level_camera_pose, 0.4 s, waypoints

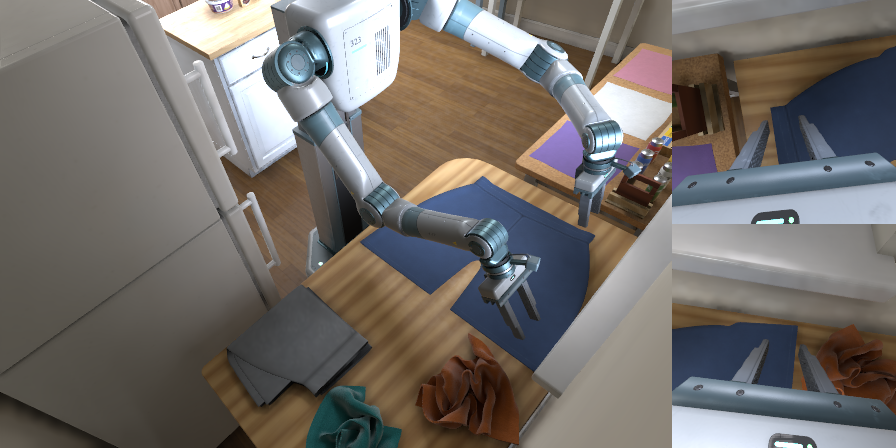R 335 992 473, 39 83 -41, -73 0 -69, 55. L 594 995 793, 14 98 -14, -72 0 -69, 55. Base. Camera 1882, -9 76 64, 99 12 0
R584748368539583459427500431055 L648749448514598486428500431055 B500500500

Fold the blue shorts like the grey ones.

R584755368539583459427500431055 L648756448
